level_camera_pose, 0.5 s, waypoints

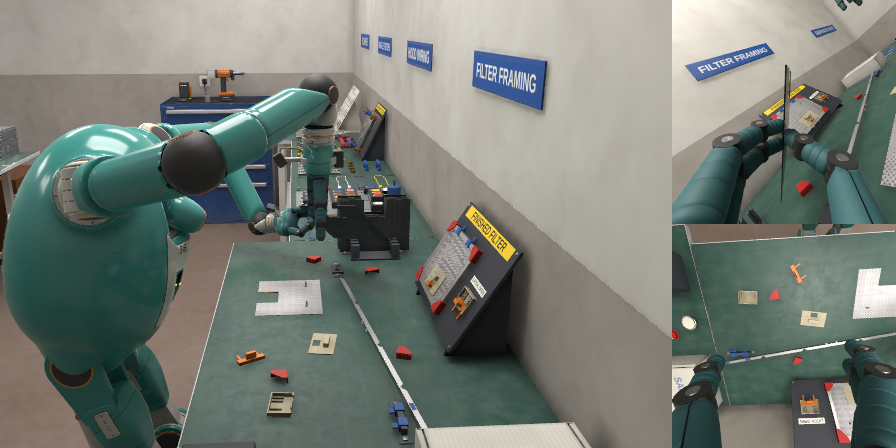R -33 354 1141, 0 100 0, -6 0 100, 126, tips 0 -75 146, 12 74 147, -12 74 147. L -60 524 1685, 74 -24 -63, -34 68 -65, 0, tips 0 7 145, 12 -7 146, -12 -6 146. Base. Camera 676, 0 30 95, 100 0 0
R492589535500600500494500600126t500500500i500500500m500500500 L485631671574476437466568435000t500500500i500500500m500500500 B500500500

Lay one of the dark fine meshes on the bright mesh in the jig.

L475640661539490409473594478000t500486493i500510496m500512495
